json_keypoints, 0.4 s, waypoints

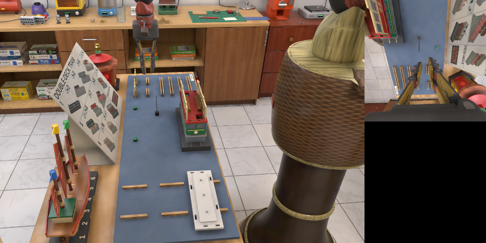R 684 -74 180, -1 1 -100, 96 27 -1, 18. Base. Camera 362 1057 711, 13 -82 -56, -99 -17 1
{"arm": {"points": [685.5, -74.6, 299.8, 665.9, -78.6, 180.0, 702.5, -68.5, 179.7]}, "base": [0.0, 0.0, 0.000]}

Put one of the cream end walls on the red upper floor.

{"arm": {"points": [767.0, -150.3, 219.0, 748.4, -155.1, 99.1, 785.1, -145.0, 99.0]}, "base": [0.2, -0.1, 0.000]}
